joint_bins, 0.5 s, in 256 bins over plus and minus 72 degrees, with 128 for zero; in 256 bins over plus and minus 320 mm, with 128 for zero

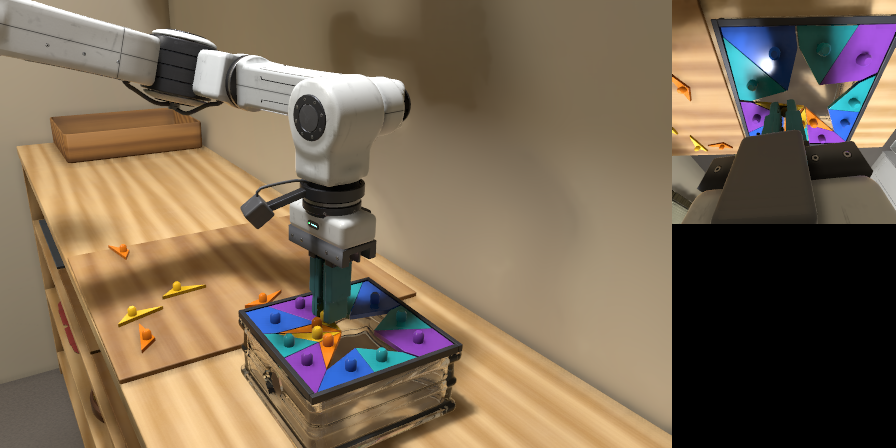R joints -18 74 92 94 -75 -90 -84, 733 -249 103, -1 0 -100, 15 -99 0, 10. Torso joints 441. Base. Camera 422 -757 440, 49 79 -37, 85 -52 2

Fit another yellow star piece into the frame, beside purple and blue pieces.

128 128 128 129 129 128 127 61 128 128 128 128
